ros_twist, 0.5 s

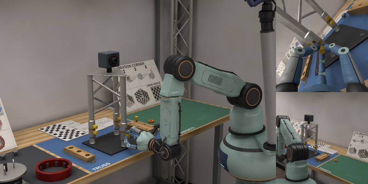R 496 -4 64, 68 -73 0, -13 -11 -99, 14, tips 0 -14 146, 13 7 146, -13 8 145. Base. Camera 487 1641 698, -2 -97 -25, -100 2 -1

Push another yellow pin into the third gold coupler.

twist: {linear: {x: 0.000, y: 0.000, z: 0.000}, angular: {x: 0.00, y: 0.00, z: 0.00}}
gripper: {position: 0.030}
thumb: {thumb_x: 0.000, thumb_y: -0.018, thumb_z: 0.003}
index: {index_x: 0.014, index_y: 0.008, index_z: 0.002}
middle: {middle_x: -0.013, middle_y: 0.007, middle_z: 0.002}
cmd_vel: {linear: {x: 0.000, y: 0.000}, angular: {z: 0.000}}
